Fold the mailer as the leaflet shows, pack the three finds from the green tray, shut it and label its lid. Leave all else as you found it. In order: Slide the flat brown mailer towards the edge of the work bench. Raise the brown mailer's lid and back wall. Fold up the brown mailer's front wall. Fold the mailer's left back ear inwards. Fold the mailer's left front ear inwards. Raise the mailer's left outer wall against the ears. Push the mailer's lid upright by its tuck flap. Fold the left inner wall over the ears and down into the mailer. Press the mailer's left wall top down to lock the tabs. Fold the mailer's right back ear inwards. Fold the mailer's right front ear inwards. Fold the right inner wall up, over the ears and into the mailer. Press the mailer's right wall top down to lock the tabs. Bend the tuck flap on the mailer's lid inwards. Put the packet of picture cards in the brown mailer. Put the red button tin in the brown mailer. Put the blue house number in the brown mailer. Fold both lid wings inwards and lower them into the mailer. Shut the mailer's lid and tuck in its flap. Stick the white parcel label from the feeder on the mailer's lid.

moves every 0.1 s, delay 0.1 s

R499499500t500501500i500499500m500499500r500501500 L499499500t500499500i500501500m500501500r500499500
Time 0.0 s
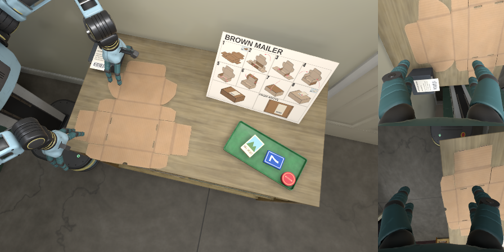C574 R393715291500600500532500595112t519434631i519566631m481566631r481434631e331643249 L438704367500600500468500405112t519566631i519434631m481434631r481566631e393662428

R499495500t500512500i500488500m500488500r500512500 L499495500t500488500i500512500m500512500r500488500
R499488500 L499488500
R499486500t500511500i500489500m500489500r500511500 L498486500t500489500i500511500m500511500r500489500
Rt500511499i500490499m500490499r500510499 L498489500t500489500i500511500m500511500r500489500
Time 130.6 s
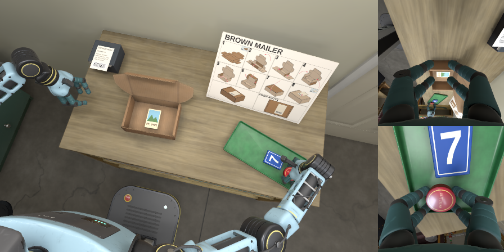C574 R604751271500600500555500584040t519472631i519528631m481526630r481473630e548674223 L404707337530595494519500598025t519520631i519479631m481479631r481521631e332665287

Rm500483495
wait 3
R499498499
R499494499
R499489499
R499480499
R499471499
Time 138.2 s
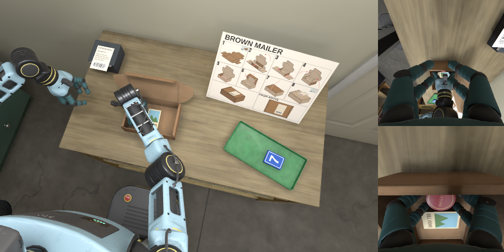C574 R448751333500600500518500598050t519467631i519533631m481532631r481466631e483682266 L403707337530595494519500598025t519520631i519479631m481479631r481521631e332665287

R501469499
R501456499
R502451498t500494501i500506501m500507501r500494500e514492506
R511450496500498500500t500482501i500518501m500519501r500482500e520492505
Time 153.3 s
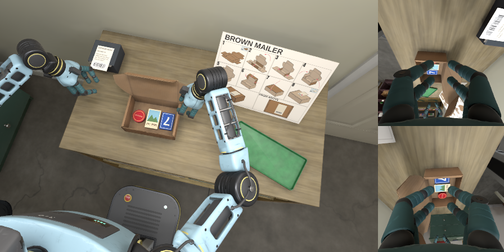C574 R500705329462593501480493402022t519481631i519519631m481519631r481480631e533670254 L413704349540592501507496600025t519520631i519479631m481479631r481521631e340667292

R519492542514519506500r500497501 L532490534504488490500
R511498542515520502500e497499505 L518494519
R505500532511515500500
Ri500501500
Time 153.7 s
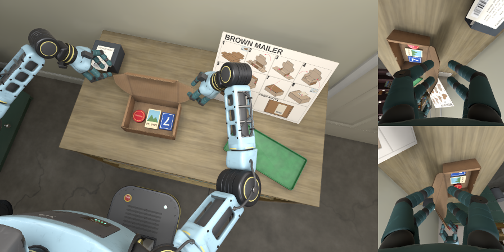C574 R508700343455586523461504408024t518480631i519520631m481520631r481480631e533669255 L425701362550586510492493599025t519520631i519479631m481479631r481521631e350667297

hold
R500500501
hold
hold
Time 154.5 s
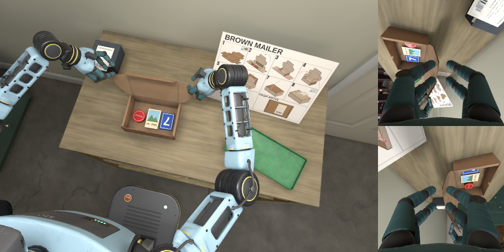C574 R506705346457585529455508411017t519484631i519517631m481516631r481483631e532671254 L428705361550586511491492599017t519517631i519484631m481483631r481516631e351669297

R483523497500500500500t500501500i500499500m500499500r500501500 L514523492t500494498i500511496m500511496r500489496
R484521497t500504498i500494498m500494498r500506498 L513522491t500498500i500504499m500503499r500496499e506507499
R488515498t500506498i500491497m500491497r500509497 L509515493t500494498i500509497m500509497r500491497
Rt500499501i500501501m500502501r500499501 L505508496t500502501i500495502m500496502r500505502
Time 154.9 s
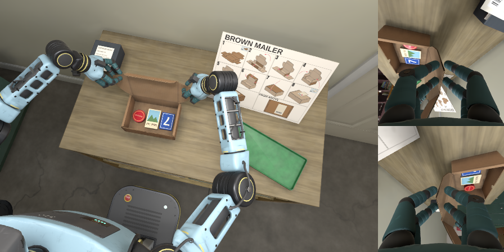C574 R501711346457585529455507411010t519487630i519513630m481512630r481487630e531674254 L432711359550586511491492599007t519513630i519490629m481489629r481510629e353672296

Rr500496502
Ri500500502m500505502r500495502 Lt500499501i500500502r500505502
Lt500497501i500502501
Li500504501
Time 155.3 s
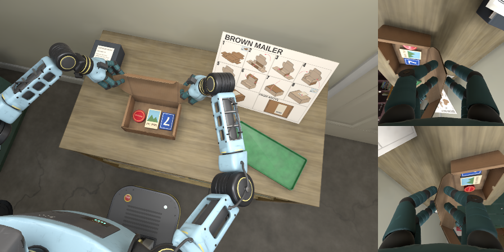C574 R500713346457585529455507411010t519485631i519512631m481514631r481486631e530675254 L433713359550586511491492599009t519513631i519488631m481486631r481514631e353672296

Ri500496500 Lt500496500i500504500
Ri500496500 Lt500495500i500505500
Ri500496500 Lt500495500i500505500
Rt500504499i500497499m500496499r500504499 Lt500494497i500510496m500509497r500491497
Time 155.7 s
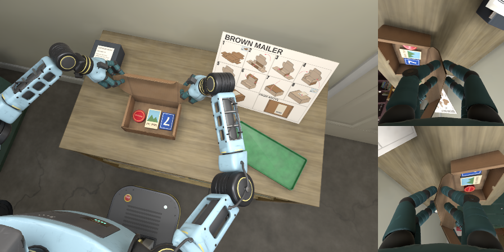C574 R500713346457585529455507411006t519485631i519507631m481514631r481486631e530675254 L433713359550586511491492599001t519509632i519492632m481485631r481514631e353672296

Rt500511496i500487493m500485494r500515494 Lt500488493i500520489m500520491r500480491
Rt500518492i500478486m500476488r500524488 Lt500483489i500527481m500527485r500473485
Rt500517491i500476484m500476486r500524486 Lt500483490i500526483m500521489r500480489
Rm500480488r500521488 Lm500519490
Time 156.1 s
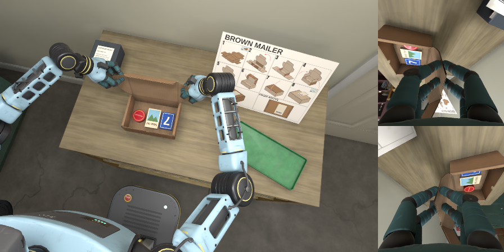C574 R500713346457585529455507411000t519490630i519504629m481507628r481493629e530675254 L433713359550586511491492599000t519508630i519494630m481492628r481507628e353672296

Lm500518490
Rm500481489
hold
R500499498500501500500 L499499498500498500500
R499499496498508499500 L499499496499492501500
R497498493496515498500 L500499493497485503500
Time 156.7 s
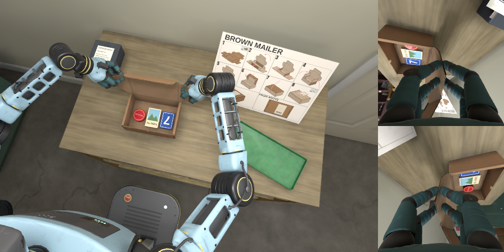C574 R500713346457585529455507411000t519490630i519504629m481507628r481493629e531675254 L433713358550586511490493599000t519508630i519494630m481492628r481506628e353672296

R495498491494521497500 L501499490496479505500
R494498490494524497500 L502498489495476505500
R493498490494525498500 L503498488495475505500
R493498491494525498500 L504498489495475504500
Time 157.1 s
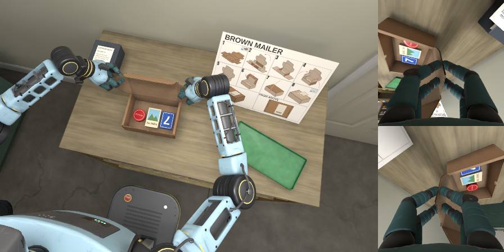C574 R499713344464588532440504420000t519490630i519504629m481507628r481493628e532676252 L433712356544588517473495596000t519508630i519494630m481492628r481506628e352672296

R492498492494525498500 L504498490495475504500
R491498493494525499500 L505498490495475503500
R490497493494525499500 L506498490495475503500
R490497494494526500500 L507498490495474502500
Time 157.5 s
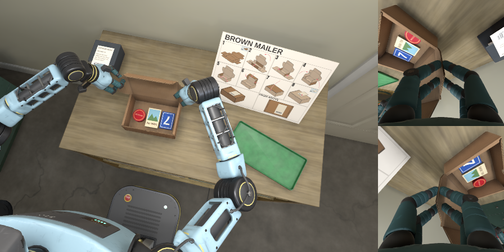C574 R497712342475591534420501440000t519491629i519504629m481507628r481493628e532677250 L434712354535591523448499585000t519508630i519494630m481492628r481506628e353673296

R489497494495526500500 L508498491495474502500
R489498495496526500500 L509498491496474501500
R488498496497525500500 L509498492496475501500
R488498497497525500500 L510498492497475501500
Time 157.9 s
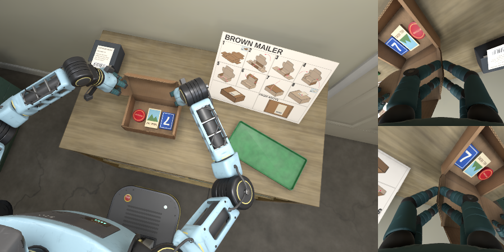C574 R495712340486593535405498468000t519491629i519504629m481507628r481493628e530678252 L436712351525593528424502564000t519507630i519494630m481492628r481506628e358673297

R487498497498525500500 L510499493498475501500
R487499497499526500500 L510499492499474501500
R487499496502525499500 L510500491502475501500
R486500494504525498500 L510501490504475501500
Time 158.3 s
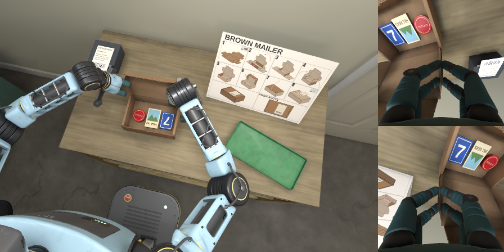C574 R492712339496594535400498495000t519491629i519504629m481507628r481493628e527680254 L439711349516594531409502541000t519507629i519494630m481492628r481506628e364674297

R487501491508523497500 L509502487509477500500
R487503488512520496500 L507503484513480499500
R488505483517515496500 L504506480517485498500
R490507480521510496500 L502508477521490496500
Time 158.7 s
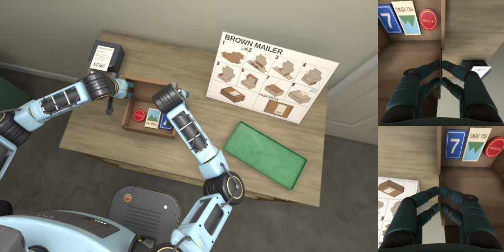C574 R489712337510590543402501520000t519491629i519504629m481507628r481493628e525683251 L441712346507590543401499517000t519507629i519494630m481492628r481506628e366677296

R491509477524505496500t500513494m500481489r500520488 L499510475523495496500
R492511476525502496500 L498512475525498495500
R493513477526500496500 L498514476525500495500t500485493i500526483m500518491r500482489
R494515477526499495500 L498515477526501495500
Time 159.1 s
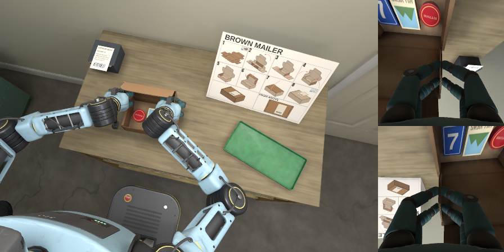C574 R487714331517578560404499528000t519491629i519504629m481507628r481493628e528687244 L440714340506578562400500509000t519507629i519494630m481492628r481506628e362681293

R494516478526499495500 L497517478526501495500e487514485
R494518479526499495500 L497518478526501496500e491514486
R494519481526499495500 L497520480525501496500e494514486
R495520482526499495500 L498521481525501496500
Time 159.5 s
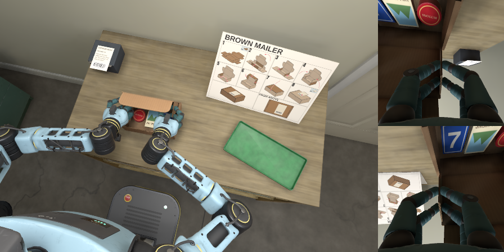C574 R486719325521555581404496527000t519491629i519504629m481507629r481493628e532692229 L439719333510554583401503510000t519507629i519494630m481493629r481506628e357687287

R495521483526498494500e498509475 L498522483526502496500
R496522484525496493500 L497523484526504498500
R498522485524493490500 L496522486525506501500
R499520487521492489500 L495521488523508503500
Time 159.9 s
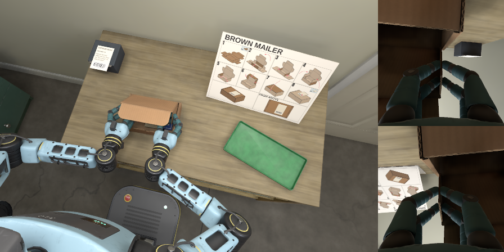C574 R485724321523533592403495526000t519491629i519504629m481507629r481493628e531695223 L438724329513533594401505512000t519507629i519494630m481493629r481506628e357691284

R499515490515493490500 L496515491517507503500
L498509494510505503500
hold
Ri500476485r500522487
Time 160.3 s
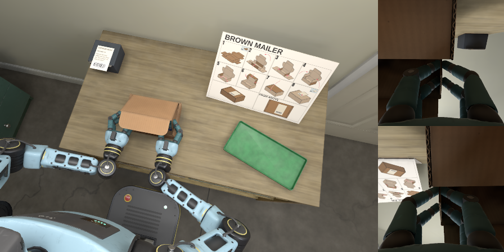C574 R485729318518512598402500518000t519491629i519504629m481506628r481492629e531696219 L437729327519513597402500519000t519507629i519494630m481493629r481507628e357693281

hold
hold
Rt500509496i500481489m500486492r500517491
Rt500503499i500493497m500495498r500506498
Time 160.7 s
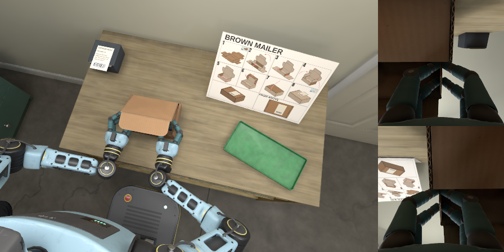C574 R485730317518512598402500518000t519491629i519505629m481506628r481492629e531696219 L437729326519512597402499520000t519507629i519494630m481493629r481507628e357693281

Rt500499500i500501500m500501500r500499500
Rt500497500i500503500m500503500r500497500
Rt500496500i500504500m500504500r500497500
hold
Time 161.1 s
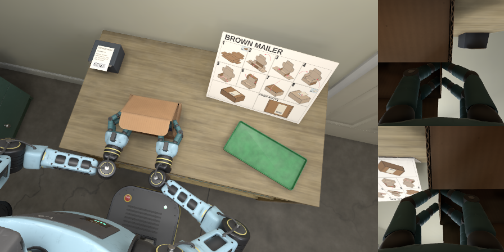C574 R484730317518512598402501518002t519488629i519507630m481508629r481489629e531696219 L437729326519512597402499520000t519507629i519494630m481493629r481507628e357693281

Rr500499499
hold
R500499497t500501500
R500498486
R502496473499500500500
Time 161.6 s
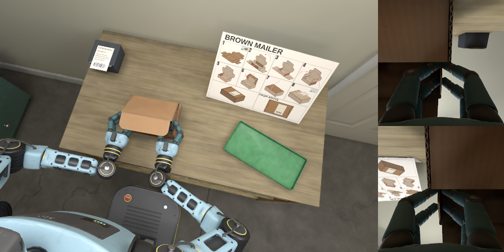C574 R485729317518512598402501518006t519487629i519509630m481510629r481487629e531696219 L437729326519513597402499520000t519507629i519494630m481493629r481507628e357693281

R515494466497499500500t500499500i500505500m500503501r500499501
R528493466494498501500t500497501i500507501m500505502r500497502
R532491476488497501500m500505502 Lt500486493i500527482m500517490r500481489
R527489487483495502500t500497501m500504501r500497501
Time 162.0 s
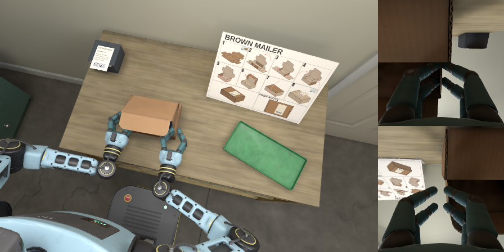C574 R489728307516516597401502516012t519485630i519514630m481513630r481486630e536692213 L437729326519512597402499520000t519507629i519494630m481493629r481507628e357693281

R517487496479494502500t500498501i500503501m500503501r500498501
R510487501477494502500r500498501
R506486503476494502500i500501500
R505486504475493502500m500501500
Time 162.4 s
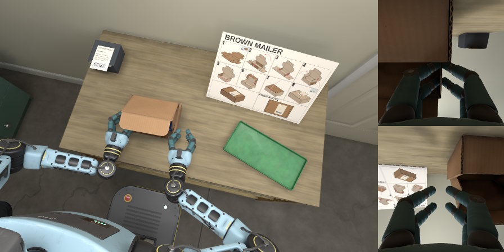C574 R496725306509541591400503509018t519483631i519517631m481516631r481483631e547678211 L437729326519512597402499520000t519507629i519494630m481493629r481507628e357693281

R504487506475493503500
R503487508475492503500
R502488512476492504500
R501488517476491504500
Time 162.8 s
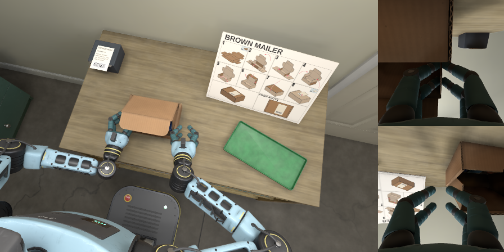C574 R497722308503561579400502502018t519483631i519517631m481517631r481483631e550672214 L437729326519512597402499520000t519507629i519494630m481493629r481507628e357693281

R499489523476490505500
R498489530477490506500e497491538
R497489534477489507500
R495489537478489508500
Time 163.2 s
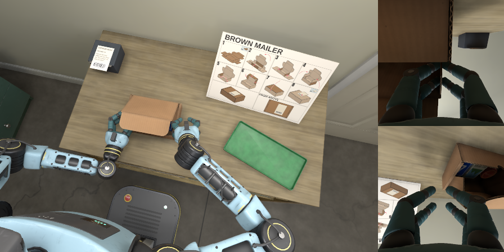C574 R497719317491581558401495491018t519483631i519517631m481517631r481483631e550667226 L437729326519513597402499520000t519507629i519494630m481493629r481507628e357693281

R491490540478489508500
R484492542478490509500
R471498543479493509500
R458504544480496509500
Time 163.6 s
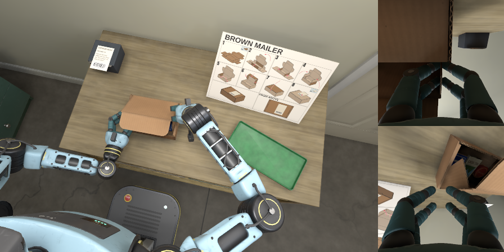C574 R495717328479590538403484484018t519483631i519517631m481517631r481483631e546667238 L437729326519513597402499520000t519507629i519494630m481493629r481507628e357693281

R448508544482499508500
R446511540483501507500
R458513525488502505500
R474514507
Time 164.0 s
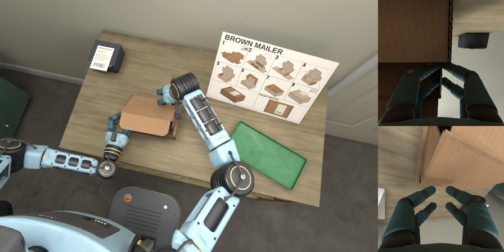C574 R478720343469593517405471487018t519483631i519517631m481517631r481483631e525669262 L437729326519513597402499520000t519507629i519494630m481493629r481506628e357693281

R488515494498501501500
R496514488 Lt500490495i500521487m500514492r500485492
R498511490 Lt500497499i500507497m500505498r500495498
Lt500501500i500499500m500499500r500501500
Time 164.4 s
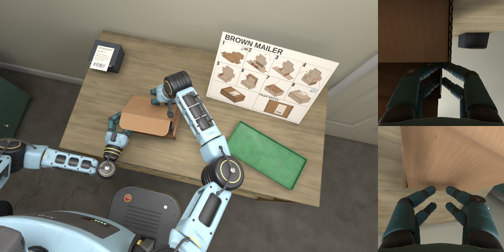C574 R475724341468593516405470488018t519483631i519517631m481517631r481483631e523671262 L437729326519513597402499520000t519507630i519493630m481493629r481507628e357693281

Lt500503500i500497500m500497500r500503500
Lt500505500i500495500m500495500r500505500
Lt500508501i500491500m500492501r500509502
Lm500494501
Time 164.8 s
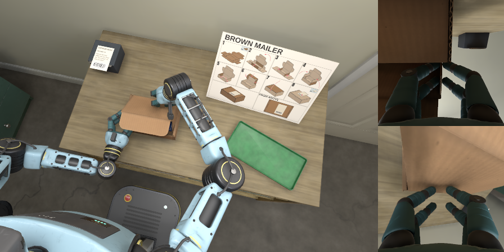C574 R475724341468593516405470488018t518483631i519517631m481517631r481483631e524671262 L437730326519512597402498520006t519511630i519489631m481489629r481511629e357693281

Rt500499501 Lm500496501r500505502
L499499497m500498501
L497498486
Rt501498501 L494496471t500501500
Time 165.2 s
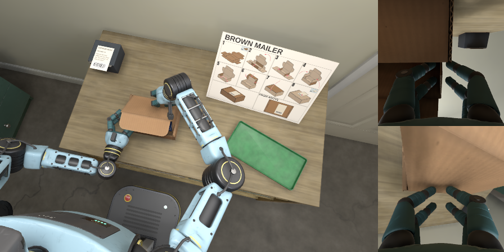C574 R475724340468594516405470488017t518483631i519517631m481517631r481483631e524671262 L437729326519512597402498520018t519516631i519483631m481484631r481517631e357693281

L491494455m500499500e494505490
L490492444500500501500t500507500i500494500m500493500r500507500e495507488
L494487445502500507500t500514500i500486500m500485500r500514500
L501482452503501514500m500487500e504510488
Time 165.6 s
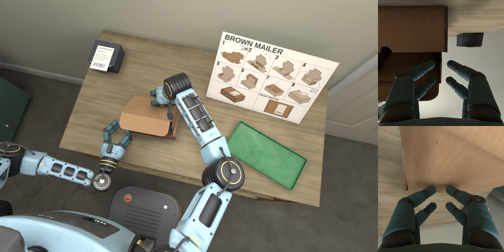C574 R475724341468593516405470488018t518483631i519517631m481517631r481483631e524671262 L434727311520513597402497520029t519523631i519478631m481478631r481522631e354695277

L508479465504502520500r500509500e506512486
L512478476505502524500e507513484
L514479484506502525500e509512486
L515479488506503525500e509512485
